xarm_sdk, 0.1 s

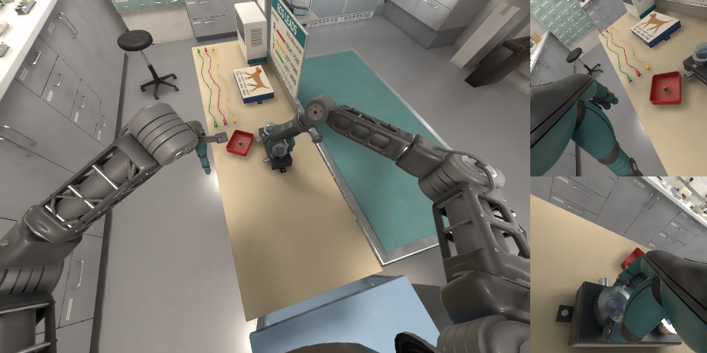R 596 -189 63, 0 -1 -100, 38 93 -1, 50, tips 13 14 124, 25 80 125, 5 79 125, -10 40 62. L 548 62 213, 0 0 -100, -100 0 0, 96, tips 15 12 123, 21 -106 124, 4 -106 125, -13 -107 122. Camera 221 -18 623, 44 -13 -89, -29 -96 0
right.set_servo_cartesian([595.6, -189.5, 62.7, -179.6, 0.4, 157.8])
right.set_gripper_position(445)
right.move_thumb(13.4, 14.3, 124.5)
right.move_index(24.6, 79.9, 125.3)
right.move_middle(5.2, 79.2, 125.3)
right.move_ring(-9.8, 40.2, 61.7)
left.set_servo_cartesian([547.8, 62.3, 213.1, 180.0, -0.1, -90.0])
left.set_gripper_position(850)
left.move_thumb(15.1, 12.0, 123.1)
left.move_index(21.1, -105.7, 124.2)
left.move_middle(4.0, -106.2, 125.3)
left.move_ring(-12.5, -106.9, 121.5)

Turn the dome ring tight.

right.set_servo_cartesian([594.6, -189.2, 63.7, -180.1, 0.3, 137.3])
right.set_gripper_position(316)
right.move_thumb(18.3, 42.3, 118.5)
right.move_index(22.6, 63.9, 123.3)
right.move_middle(6.2, 63.2, 121.3)
right.move_ring(-9.8, 40.2, 58.7)
left.set_servo_cartesian([547.7, 62.3, 212.8, 180.0, 0.0, -90.0])
